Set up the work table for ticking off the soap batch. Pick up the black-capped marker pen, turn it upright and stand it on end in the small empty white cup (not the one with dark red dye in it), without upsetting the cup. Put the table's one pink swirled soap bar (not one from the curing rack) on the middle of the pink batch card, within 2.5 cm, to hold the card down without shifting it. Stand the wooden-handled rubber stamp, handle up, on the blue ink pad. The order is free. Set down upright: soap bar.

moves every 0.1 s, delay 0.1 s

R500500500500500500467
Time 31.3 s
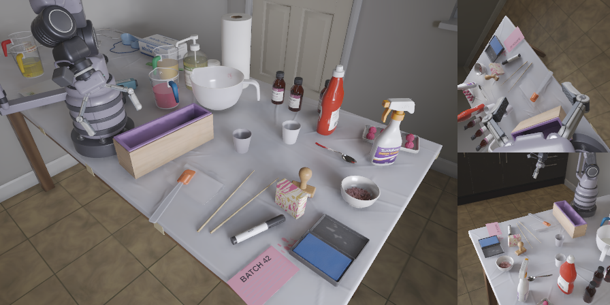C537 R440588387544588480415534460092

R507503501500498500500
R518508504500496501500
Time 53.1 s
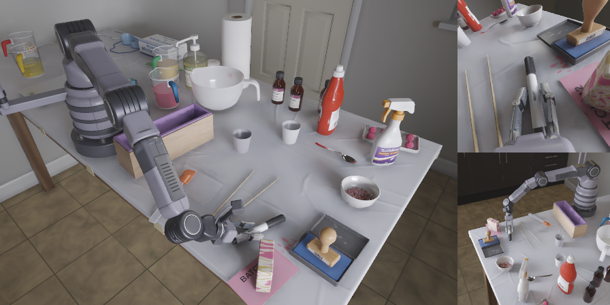C537 R511656373575554539547500412022

hold
hold
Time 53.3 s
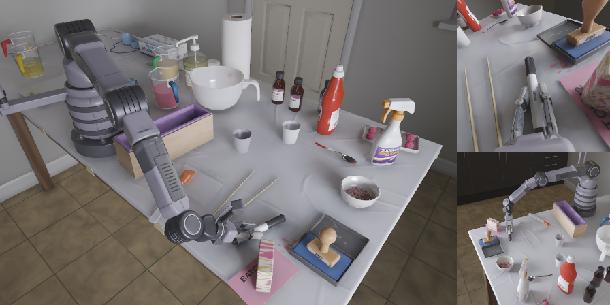C537 R511656373575554539547499412018

R500499501
R500489501
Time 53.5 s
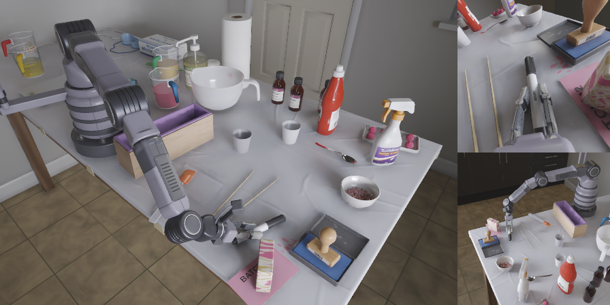C537 R511656373575554539547500412018

R501476503499498500500
R505469512495495501500
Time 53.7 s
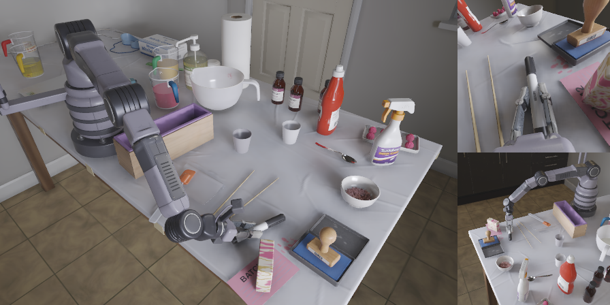C537 R511653374574554539547500412018

R508468522491492501500
R509473526488489500500
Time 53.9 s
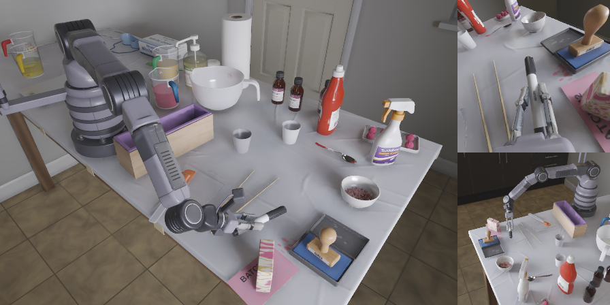C537 R513646377572556540551496414018

R508480525486488500500
R508486525485488501500
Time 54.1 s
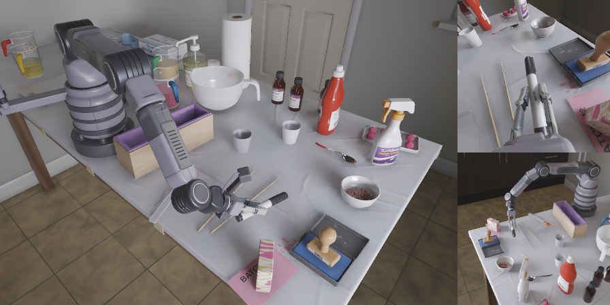C537 R514641383569560540558487420018

R509488525486487501500
R509490524486487501500
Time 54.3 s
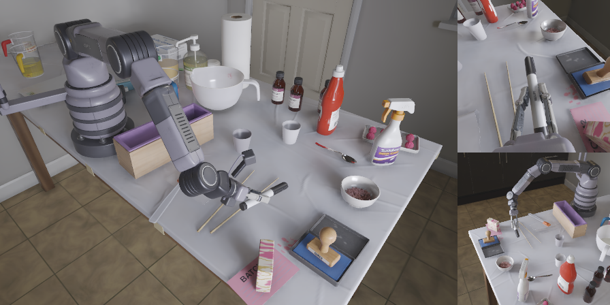C537 R516638388565565539565479427018

R508491524486488501500
R508491525486488501500
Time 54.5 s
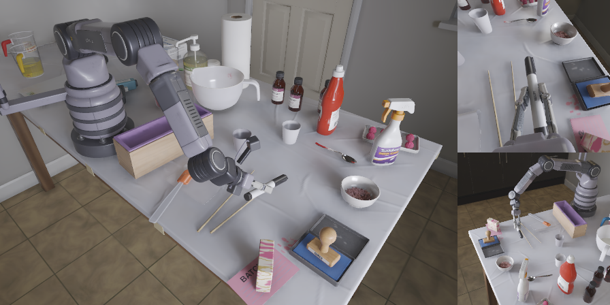C537 R518636393561570538572472436018

R509492525486488501500
R509492525486488500500
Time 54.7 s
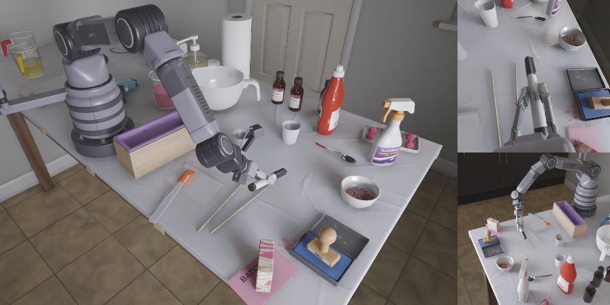C537 R520634399557574536577467446018

R509492525486487500500
R509492525485487501500
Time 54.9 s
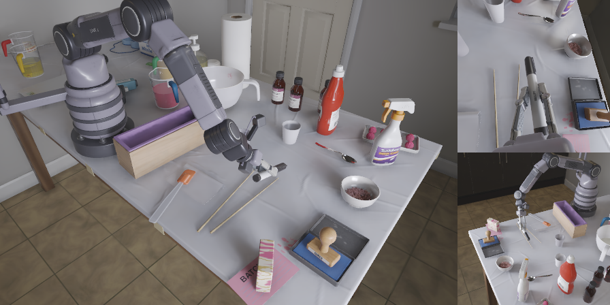C537 R522632404554578533582461457018

R509493525485488501500
R509493525486488501500
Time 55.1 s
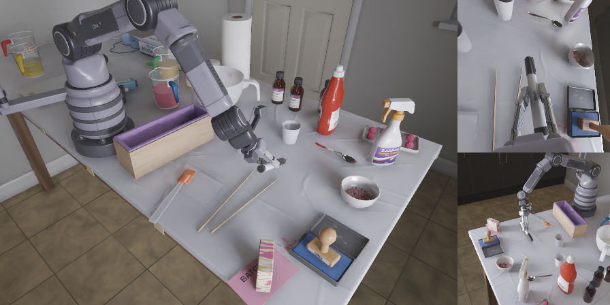C537 R524631408551581530585459467018

R509493525486488501500
R509492525486488500500
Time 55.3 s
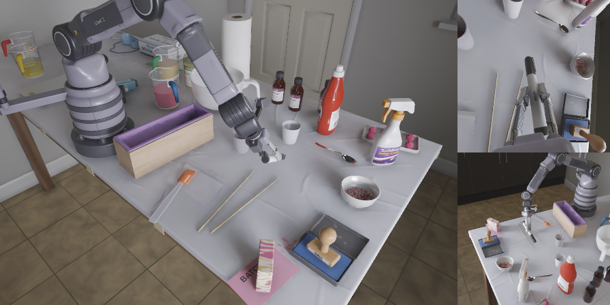C537 R526629415547585524588456483018

R508492525486488500500
R509492524486488501500
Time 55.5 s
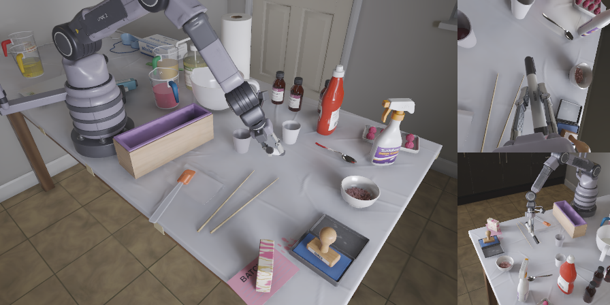C537 R528628421545587519589455495018

R509492525486488501500
R509493525486488501500
